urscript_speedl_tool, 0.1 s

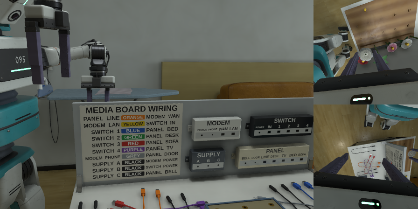R -268 85 667, 0 100 0, 13 0 99, 128. L -234 293 1009, 0 99 -14, 100 0 5, 53. Base. Camera 538, 0 23 97, 100 -2 0

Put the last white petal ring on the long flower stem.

speedl(in_tool([0.000, 0.000, 0.000, 0.00, 0.00, 0.00]), a=5) # right
rq_move(0) # right
speedl(in_tool([-0.143, 0.056, -0.087, 0.00, -0.05, -0.29]), a=5) # left
rq_move(150) # left
set_base([0.000, 0.000, 0.00])
